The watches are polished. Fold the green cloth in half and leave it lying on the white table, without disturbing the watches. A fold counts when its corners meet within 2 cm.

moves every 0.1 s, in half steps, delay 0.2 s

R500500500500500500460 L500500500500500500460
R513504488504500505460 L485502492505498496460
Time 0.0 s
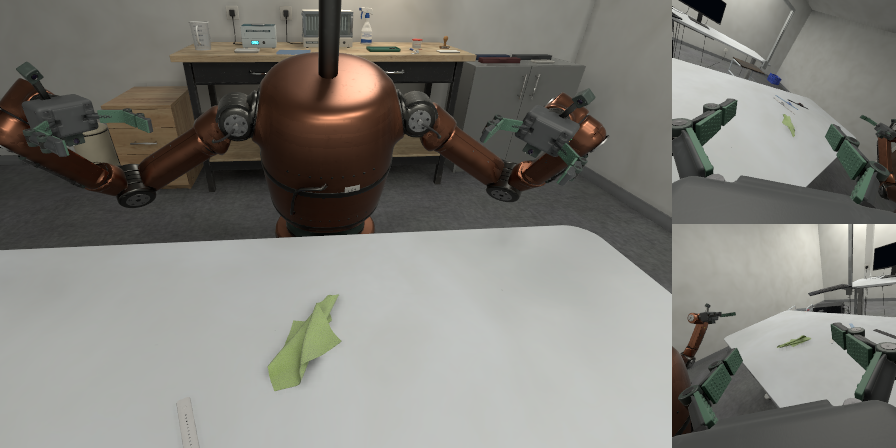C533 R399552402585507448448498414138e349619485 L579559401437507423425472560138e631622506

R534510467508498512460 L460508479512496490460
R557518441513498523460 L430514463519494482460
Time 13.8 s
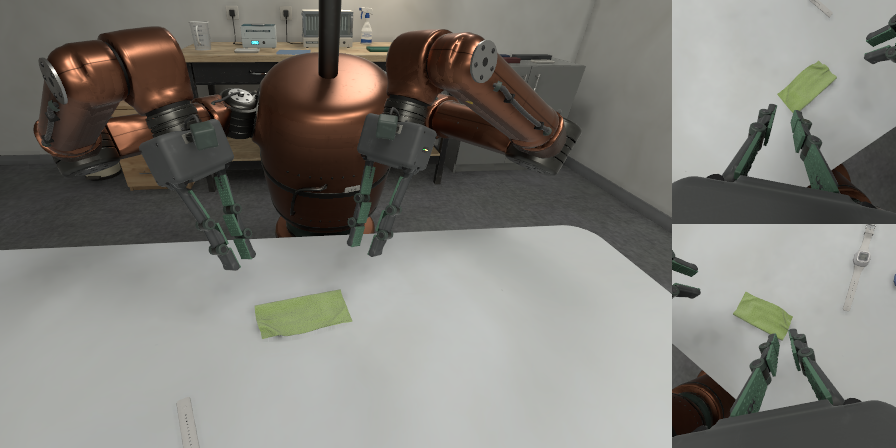C533 R460579357532592480446500416020e376561414 L509580367475592469423500563028e596559419

hold
hold
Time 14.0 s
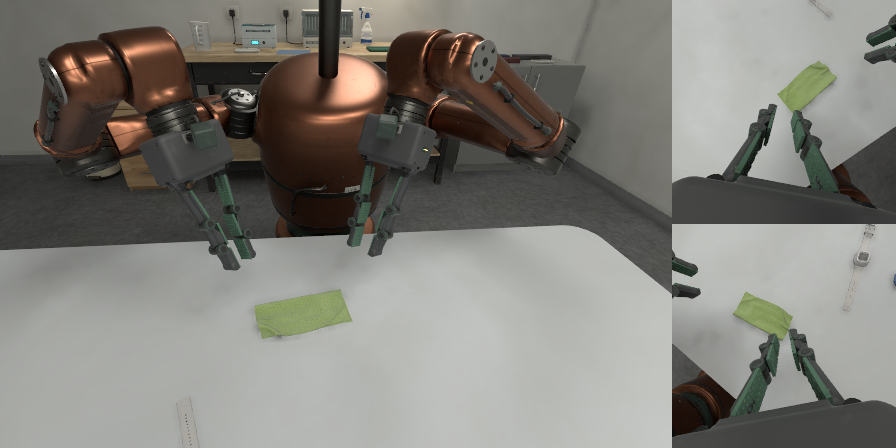C533 R460579357532592480446500416020e376561414 L509580367475592469423500563028e596559419

hold
hold
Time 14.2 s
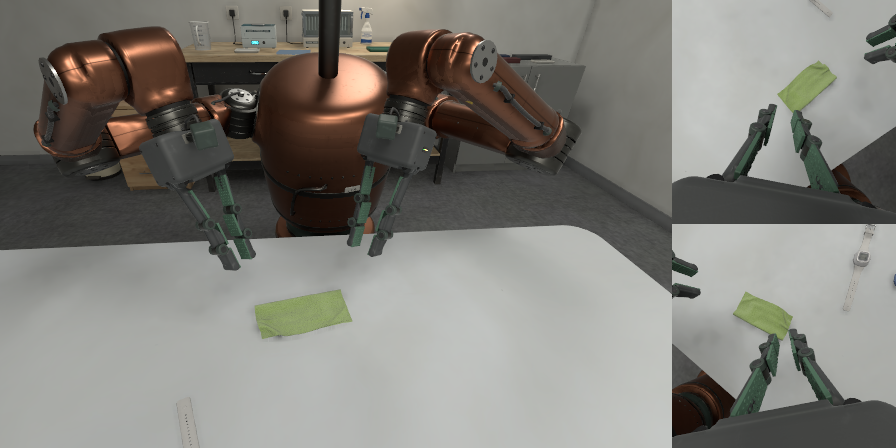C533 R460579357532592480446500416020e376561414 L509580367475592469423500563028e596559419

hold
hold
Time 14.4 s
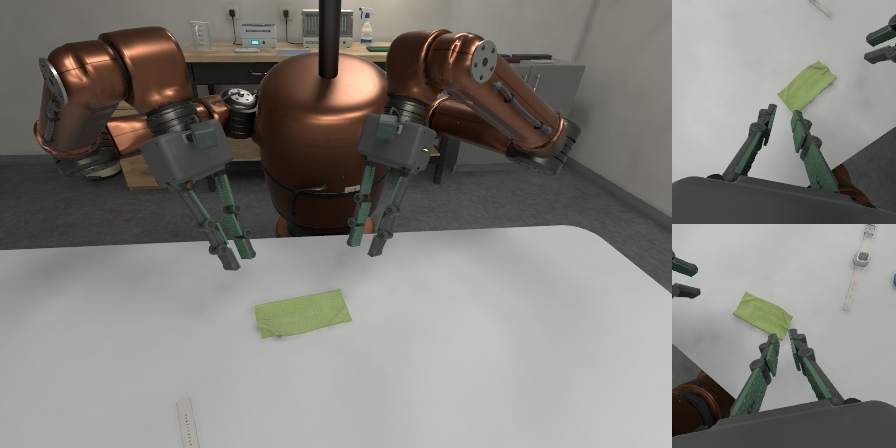C533 R460579357532592480446500416020e376561414 L509580367475592469423500563028e596559419

hold
hold
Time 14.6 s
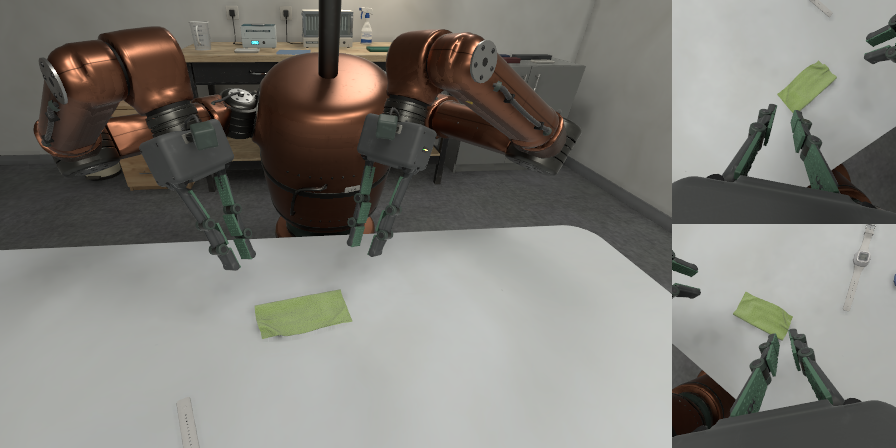C533 R460579357532592480446500416020e376561414 L509580367475592469423500563028e596559419

hold
hold
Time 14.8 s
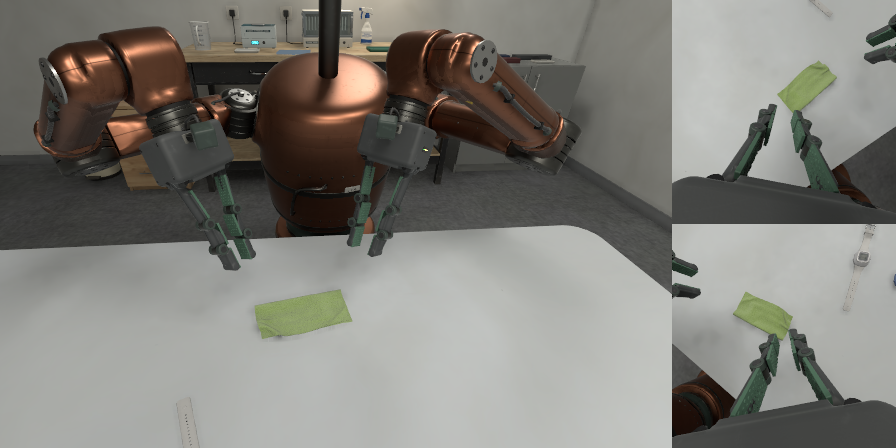C533 R460579357532592480446500416020e376561414 L509580367475592469423500563028e596559419

done
